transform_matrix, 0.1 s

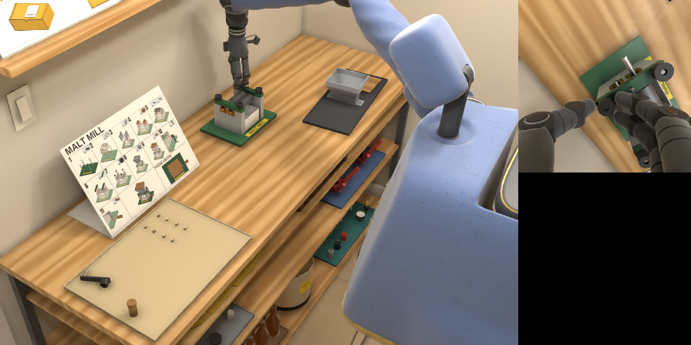R 951 -615 148, 0 0 -100, -77 64 0, 27, tips 0 -25 176, 15 24 178, -15 25 178. Base. Camera -146 1031 1297, 41 -67 -63, -85 -53 1
matrix: -0.635 -0.772 0.003 0.951 -0.772 0.635 0.001 -0.615 -0.003 -0.002 -1.000 0.148; gripper: 0.027; thumb: 0.000 -0.025 0.176; index: 0.015 0.024 0.178; middle: -0.015 0.025 0.178
base: 0.000 0.000 0.000

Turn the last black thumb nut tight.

matrix: -0.275 -0.962 0.002 0.952 -0.962 0.275 0.003 -0.613 -0.003 -0.001 -1.000 0.147; middle: -0.015 0.024 0.177
